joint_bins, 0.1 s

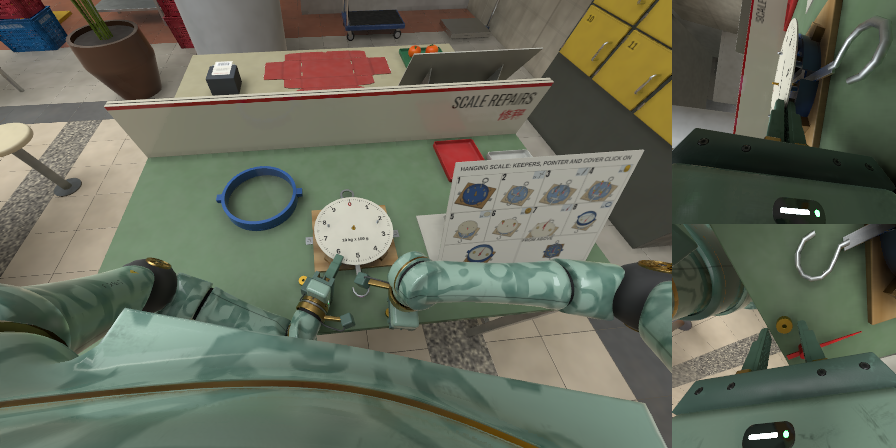R joints 56 31 -101 119 75 -97 29, 263 -97 40, 0 0 -100, 100 8 0, 38. L joints 34 24 -110 94 -35 -97 56, 359 46 54, 96 -26 -11, -11 2 -99, 3. Torso joints 410. Base. Head 9 58. Camera 111 11 633, 52 9 -85, 16 -99 0

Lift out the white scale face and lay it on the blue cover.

128 128 128 128 128 128 128 88 131 129 125 131 126 121 130 0 128 128 128 128 128 128
